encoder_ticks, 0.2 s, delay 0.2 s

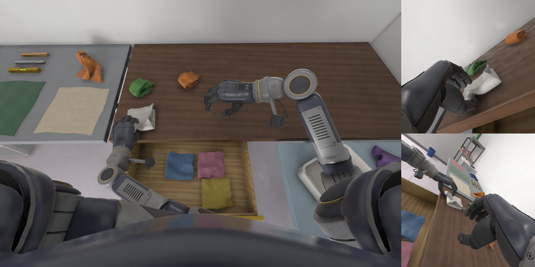R joints 58 42 -70 111 85 -73 -41, 402 -52 972, 8 38 -92, 20 90 39, 40, tips 15 19 125, 21 74 125, 4 74 125, -13 75 122, -28 77 109. L joints 87 -42 -26 112 68 -55 -101, 415 261 829, 64 5 -76, -76 -7 -64, 33, tips 15 -23 124, 21 -71 125, 4 -71 126, -12 -72 121, -28 -74 109. Torso joints 572. Base. Head 0 63. Camera 95 -1 1413, 45 0 -89, 0 -100 0
2707,2520,1248,3315,3017,1218,1587,40,15,19,125,21,74,125,4,74,125,-13,75,122,-28,77,109,3033,1573,1754,3318,2823,1425,898,33,15,-23,124,21,-71,125,4,-71,126,-12,-72,121,-28,-74,109,572,0,0,2048,2049,2766

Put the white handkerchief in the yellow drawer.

2707,2520,1248,3315,3016,1218,1587,40,15,19,124,21,75,125,4,74,125,-13,75,122,-28,76,109,3038,1588,1724,3306,2808,1446,913,34,15,-22,124,21,-71,125,4,-71,126,-12,-72,121,-28,-74,109,572,0,0,2048,2048,2766
